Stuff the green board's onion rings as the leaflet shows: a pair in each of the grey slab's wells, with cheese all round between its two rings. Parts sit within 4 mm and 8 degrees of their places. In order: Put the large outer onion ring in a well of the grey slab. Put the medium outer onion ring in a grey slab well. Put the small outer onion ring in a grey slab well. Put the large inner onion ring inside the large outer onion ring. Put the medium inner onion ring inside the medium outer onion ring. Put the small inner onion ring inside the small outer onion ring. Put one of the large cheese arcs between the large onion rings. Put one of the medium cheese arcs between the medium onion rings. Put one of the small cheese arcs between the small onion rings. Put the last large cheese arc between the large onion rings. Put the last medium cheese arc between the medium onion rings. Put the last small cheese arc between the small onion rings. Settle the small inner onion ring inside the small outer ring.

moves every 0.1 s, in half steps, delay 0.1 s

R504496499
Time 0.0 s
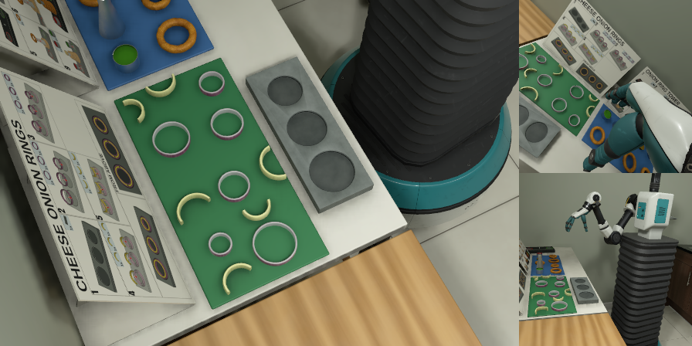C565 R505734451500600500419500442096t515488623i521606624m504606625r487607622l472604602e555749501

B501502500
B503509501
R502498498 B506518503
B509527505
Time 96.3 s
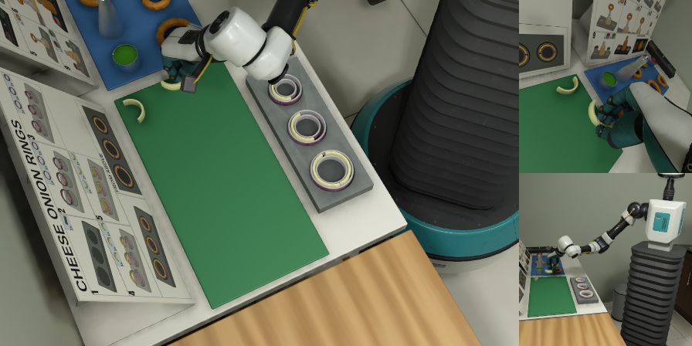C565 R480798434499600500408499539003t515537624i524555625m506556626r490541557l479541552e541764495

R626498469500424498500r500501499l500501499
R624498467500424500500
R624500467500424500500
R624500467500426498500r500502499
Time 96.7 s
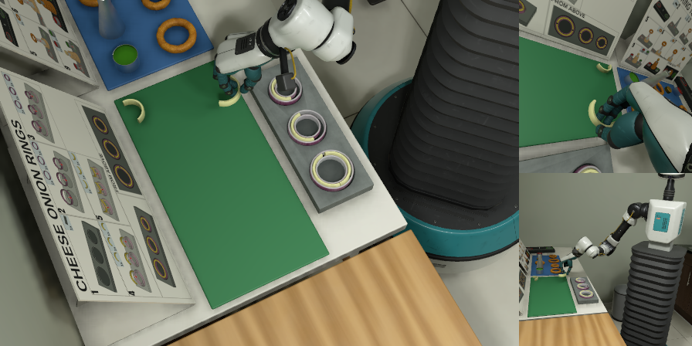C565 R502798429499600500400499495003t515537624i524555625m506556626r490542556l478542551e555771505

R622500468500426498500
R620498468498426500500
R601506472498438500500
R569520481500460500500
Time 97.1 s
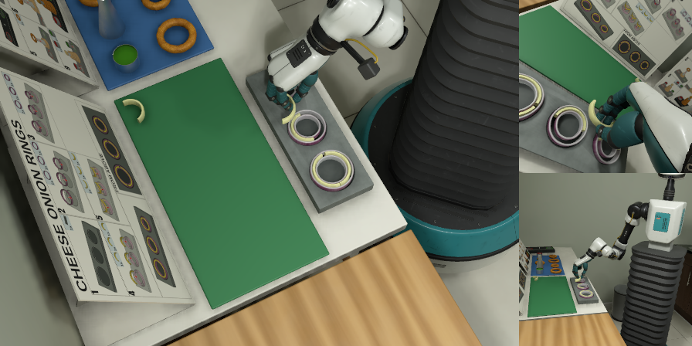C565 R525798423499600500415499448003t515537624i524555625m506556626r490543556l478542551e575777508

R537526489500478498500
hold
hold
hold
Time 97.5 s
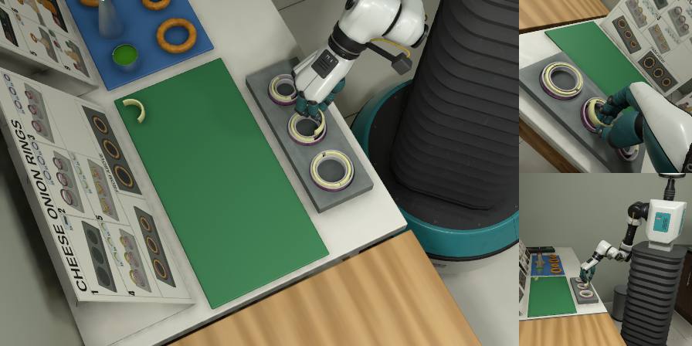C565 R532802422500600500423500436003t515537624i524555625m506556626r490543556l478542551e579777508

hold
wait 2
R503500496
hold
hold
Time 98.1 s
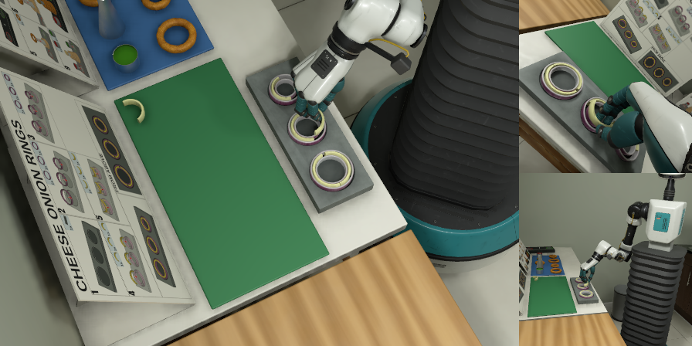C565 R532802421500600500423500436003t515537624i524555625m506556626r490543556l478542551e580777508

hold
R500506498500496500500
R500514498t502508498i499496499m500496498
R500514498500496500500t501503499i500499499m500498499
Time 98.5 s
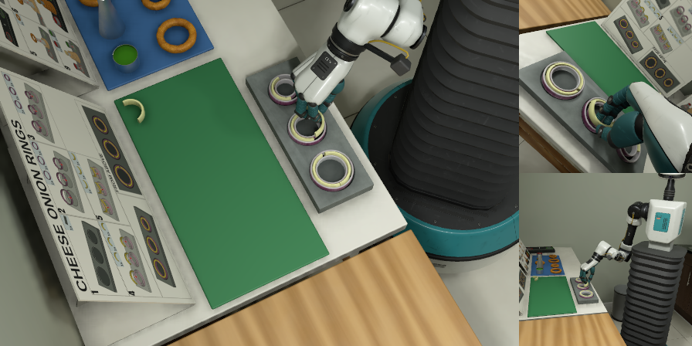C565 R532804421500600500424500435003t515537624i524555626m506556626r490543556l478542551e579777509

R502506498t500499500i500501500m500501500
Rt500497500i500503500m500503500
Rt500496500i500504500m500505500
hold
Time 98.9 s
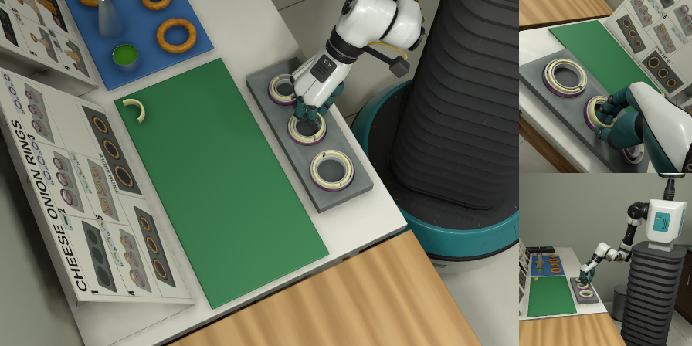C565 R532805421500600500425500434009t515534624i524558625m506559625r490543556l478542551e580777509

Rt500499500i500504500m500503500r500499502l500499501
Rr500496504l501497503
Rr500499505l500499504
Rr500499503l500499503
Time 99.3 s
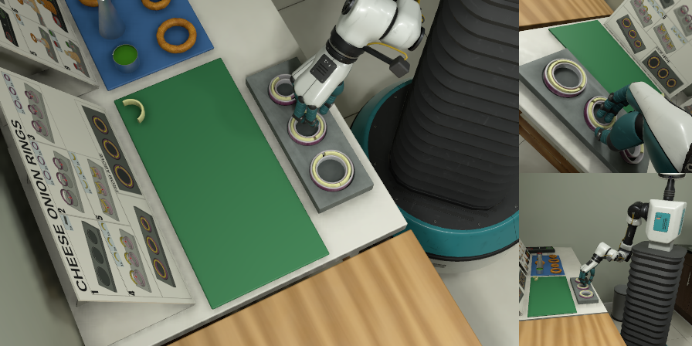C565 R532805421500600500425500434014t515533624i524562625m506561626r490541559l478540554e580777509

R498486500t500498500i500501500m500501500r500501504l500501504
R490464500r500500504l501499504
R463456501500502502500m500501500l501499504
R427470506r500500502
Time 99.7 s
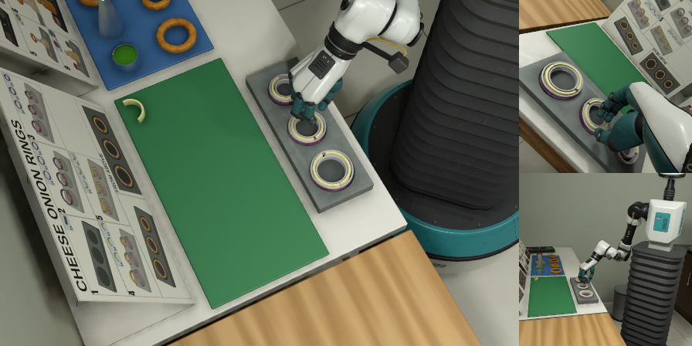C565 R527799421500600500424499435016t515531624i524562625m506562626r490541564l479539559e573776510

R400488511500504500500
R384494512500504498500r500499501
R378496511500506500500r500499501
R373496512500506500500
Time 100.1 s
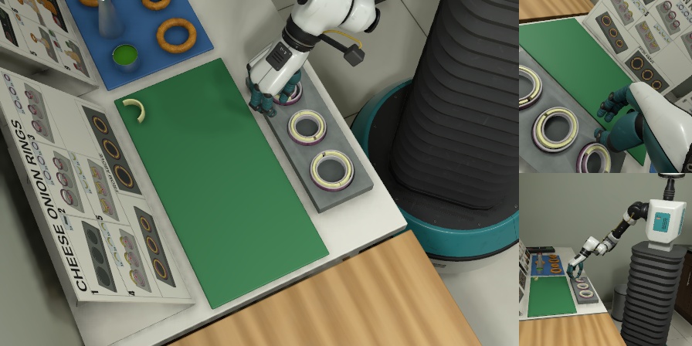C565 R507799424500600500423500437017t515531624i524562625m506563626r490540565l479539559e542758518

R371496512500506502500
R369494512500504502500
R369496514500506502500
R367494513
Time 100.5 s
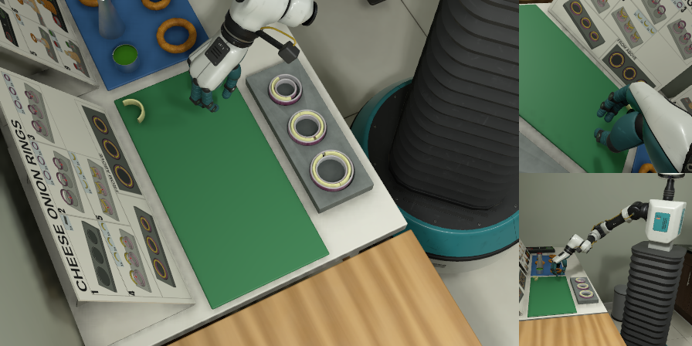C565 R480799426500600500420500440017t515531624i524562625m506563626r490540566l479539559e526741518

R367498513500506502500
R373502512500506502500
R388514513
R427532508
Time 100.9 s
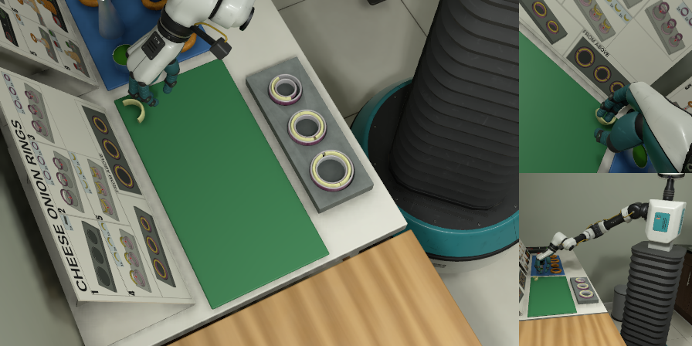C565 R454799429500600500418500443017t515531624i524562625m506563626r490540566l479539559e524743507

R467544502
R496534499
hold
R506500501500502500500
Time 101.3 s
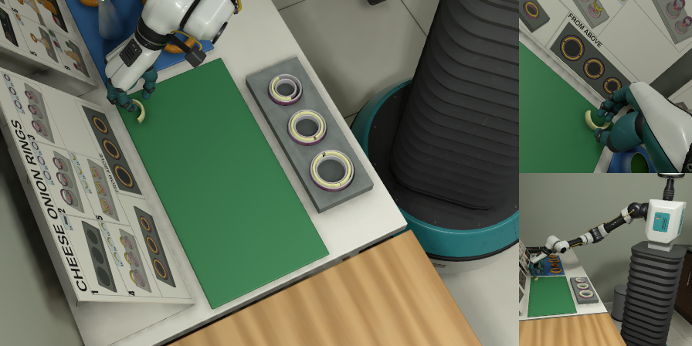C565 R450806429500600500418500443017t515531624i524562625m506563626r490540566l479539559e526748501

R504498501500502500500
hold
R504508499
R506524499t500501500i500498500m500498500
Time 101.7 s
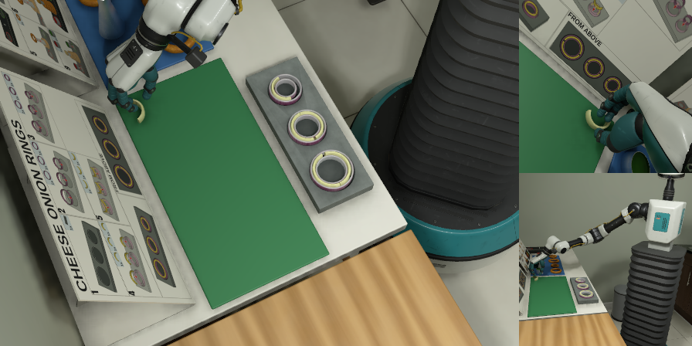C565 R450807429500600500418500443017t515531624i524562625m506563626r490540566l479539559e527748501

R506528501t500504500i500495500m500494500
R502516500i500495500
Rt500504500i499494500m500494500
Rt500504500i499494500m500494500
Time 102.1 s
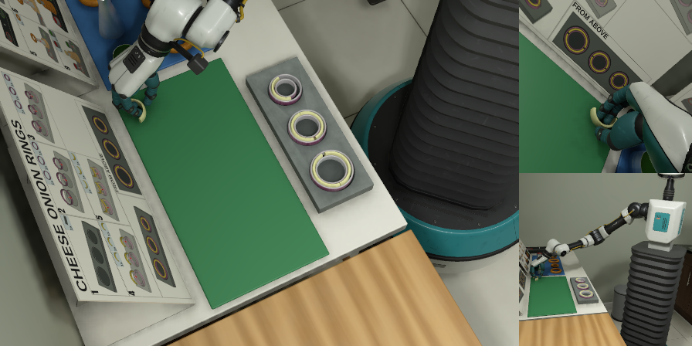C565 R450811429500600500418500443007t515535624i524557626m506557626r490540566l479539559e528751499

Rt500504500i500494500m500494500
Rt500502499i500498499m500498499
Rt501507497i499498498m500498497r500500499l500500499
Rt501512496i499497498m499496497r500500497l501500497
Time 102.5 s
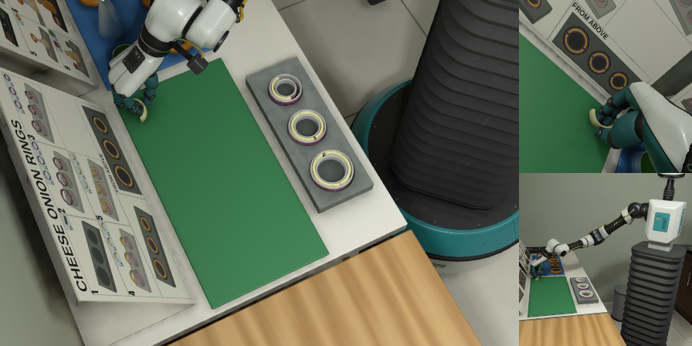C565 R450811429500600500418500443004t515535624i524555625m507554625r490540565l479539559e528751499

Rt501512496i499496498m499495497
Ri499495498r500500497l501501497
Ri499494498r500500497l501500497
hold
